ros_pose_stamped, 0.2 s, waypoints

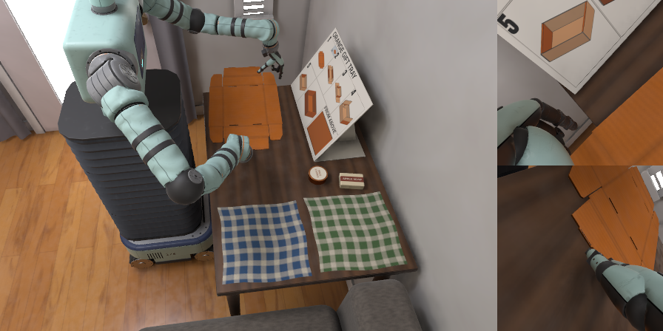R 381 -202 8, 21 -23 -95, 17 97 -20, 24, tips 46 87 62, 22 121 81, 3 127 88. L 529 247 53, -41 -1 -91, -91 0 41, 61, tips 13 11 103, 13 -89 104, 5 -36 62. Base. Camera 290 -987 1063, 7 60 -79, 99 -13 -1
right_pose: {position: {x: 0.3806, y: -0.2015, z: 0.0075}, orientation: {x: 0.073, y: 0.985, z: -0.109, w: 0.113}}
right_gripper: {position: 0.0243}
right_thumb: {thumb_x: 0.0465, thumb_y: 0.0871, thumb_z: 0.0621}
right_index: {index_x: 0.0223, index_y: 0.1206, index_z: 0.0814}
right_middle: {middle_x: 0.0028, middle_y: 0.1273, middle_z: 0.0879}
left_pose: {position: {x: 0.5290, y: 0.2473, z: 0.0531}, orientation: {x: 0.690, y: -0.692, z: -0.147, w: 0.152}}
left_gripper: {position: 0.0609}
left_thumb: {thumb_x: 0.0127, thumb_y: 0.0107, thumb_z: 0.1032}
left_index: {index_x: 0.0127, index_y: -0.0892, index_z: 0.1037}
left_middle: {middle_x: 0.0050, middle_y: -0.0364, middle_z: 0.0624}
base: {forward: 0.0000, left: 0.0000, turn_left: 0.000}

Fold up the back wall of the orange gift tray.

right_pose: {position: {x: 0.3808, y: -0.1910, z: 0.0066}, orientation: {x: 0.072, y: 0.985, z: -0.113, w: 0.112}}
right_gripper: {position: 0.0234}
right_thumb: {thumb_x: 0.0465, thumb_y: 0.0871, thumb_z: 0.0620}
right_index: {index_x: 0.0228, index_y: 0.1209, index_z: 0.0813}
right_middle: {middle_x: 0.0043, middle_y: 0.1283, middle_z: 0.0859}
left_pose: {position: {x: 0.5290, y: 0.2474, z: 0.0530}, orientation: {x: 0.690, y: -0.692, z: -0.147, w: 0.152}}
left_gripper: {position: 0.0608}
left_thumb: {thumb_x: 0.0127, thumb_y: 0.0110, thumb_z: 0.1039}
left_index: {index_x: 0.0126, index_y: -0.0892, index_z: 0.1040}
left_middle: {middle_x: 0.0055, middle_y: -0.0362, middle_z: 0.0621}
base: {forward: -0.0001, left: 0.0000, turn_left: 0.000}
